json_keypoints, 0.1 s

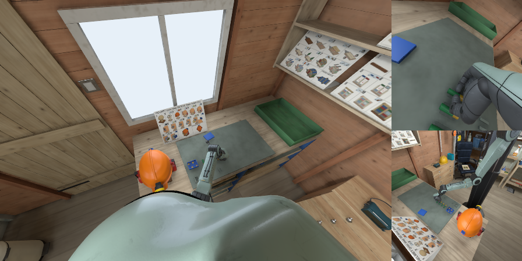R 379 -470 15, 14 14 -98, -24 -96 -17, 1, tips 23 41 129, 25 68 131, 8 52 85, -13 48 75. Base. Head -36 52. Camera 91 -44 980, 50 -36 -78, -59 -81 0
{"arm": {"points": [362.2, -486.7, 132.7, 381.3, -460.1, 16.8, 376.4, -479.8, 13.3], "thumb": [22.7, 40.6, 128.6], "index": [24.7, 68.4, 130.7], "middle": [7.7, 52.2, 85.0], "ring": [-13.4, 48.3, 75.5]}, "base": [0.0, 0.0, 0.000], "head": [-0.626, 0.902]}

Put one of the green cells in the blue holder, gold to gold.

{"arm": {"points": [362.5, -486.9, 132.6, 381.6, -460.6, 16.7, 376.8, -479.8, 13.3], "thumb": [23.3, 46.3, 126.9], "index": [25.4, 63.1, 129.0], "middle": [7.7, 52.2, 81.9], "ring": [-13.3, 48.3, 72.5]}, "base": [-0.2, 0.0, 0.000], "head": [-0.623, 0.902]}
